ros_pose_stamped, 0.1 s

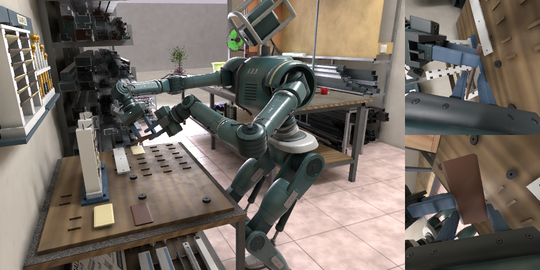R 541 -41 185, -37 44 -82, 71 -44 -55, 58. L 535 6 201, 71 -44 -55, -37 44 -82, 22. Base. Camera 700 1107 532, -31 -90 -30, -94 34 -3
right_pose: {position: {x: 0.5410, y: -0.0411, z: 0.1847}, orientation: {x: -0.847, y: -0.440, z: 0.065, w: 0.293}}
right_gripper: {position: 0.0575}
left_pose: {position: {x: 0.5351, y: 0.0063, z: 0.2013}, orientation: {x: -0.360, y: 0.805, z: -0.390, w: 0.265}}
left_gripper: {position: 0.0220}
base: {forward: 0.0000, left: 0.0000, turn_left: 0.000}

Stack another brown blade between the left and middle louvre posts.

right_pose: {position: {x: 0.5409, y: -0.0409, z: 0.1849}, orientation: {x: -0.846, y: -0.440, z: 0.065, w: 0.293}}
right_gripper: {position: 0.0540}
left_pose: {position: {x: 0.5443, y: 0.0002, z: 0.1923}, orientation: {x: -0.360, y: 0.805, z: -0.390, w: 0.265}}
left_gripper: {position: 0.0000}
base: {forward: 0.0000, left: -0.0002, turn_left: 0.000}
